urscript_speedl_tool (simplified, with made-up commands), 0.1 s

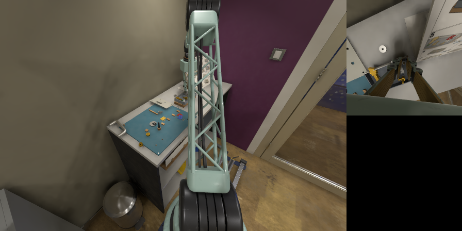R 123 551 1058, 0 100 0, 92 0 39, 18. Head -53 39. Camera 618, 0 63 77, 100 0 0

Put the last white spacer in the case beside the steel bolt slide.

speedl(in_tool([-0.007, -0.008, -0.066, 0.00, 0.00, 0.04]), a=5)
rq_move(212)
set_head([0.00, 0.00])
